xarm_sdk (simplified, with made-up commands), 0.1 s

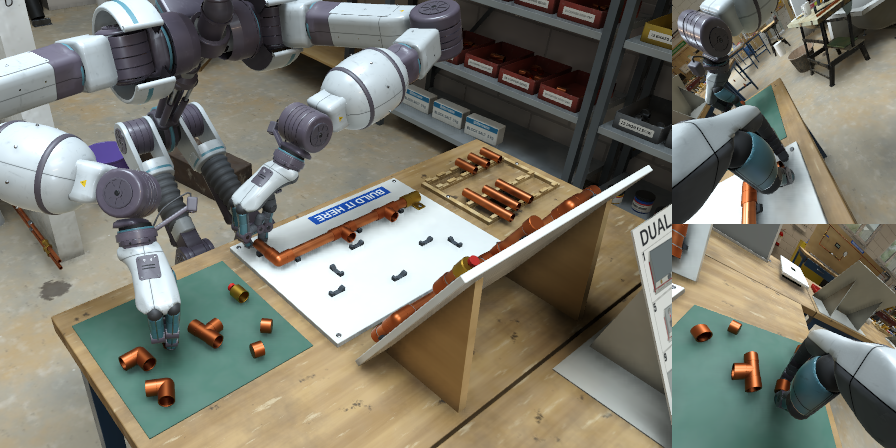R 731 -473 826, 0 0 -100, 93 -36 0, 0, tips 22 43 152, 25 69 155, 9 55 78. L 596 -197 836, 0 0 -100, -5 100 0, 4, tips 21 -40 154, 24 -76 155, 8 -54 93. Base. Camera 1481 -783 1607, -61 55 -57, 65 76 4
right.set_servo_cartesian([730.9, -473.4, 826.2, -180.0, -0.1, 68.7])
right.set_gripper_position(0)
right.move_thumb(21.6, 42.5, 152.3)
right.move_index(25.2, 68.7, 154.7)
right.move_middle(8.6, 55.4, 78.3)
left.set_servo_cartesian([595.6, -197.1, 835.7, 179.9, 0.2, -177.3])
left.set_gripper_position(30)
left.move_thumb(21.4, -40.5, 153.7)
left.move_index(23.9, -75.6, 155.4)
left.move_middle(8.5, -54.4, 93.0)
base.move(0.0, 0.0, 0.0)

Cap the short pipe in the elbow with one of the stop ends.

right.set_servo_cartesian([729.9, -471.4, 849.2, -180.0, -0.1, 69.7])
right.move_thumb(23.5, 58.1, 147.2)
right.move_index(27.5, 52.8, 148.0)
right.move_middle(8.6, 55.4, 78.1)
left.set_servo_cartesian([593.6, -197.1, 840.7, 179.9, 0.2, -177.3])
left.set_gripper_position(93)
left.move_thumb(21.4, -33.5, 152.7)
left.move_index(22.9, -82.6, 154.4)
left.move_middle(8.5, -54.4, 93.7)
base.move(0.0, 0.2, 0.0)
